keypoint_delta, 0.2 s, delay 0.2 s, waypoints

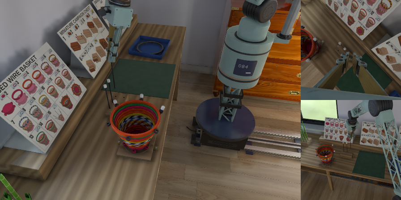R -183 566 955, -23 97 -11, -45 0 89, 13. Base. Camera 859, 0 66 75, 100 0 0

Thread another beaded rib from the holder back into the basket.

R509455486494500512506500488 B500500500
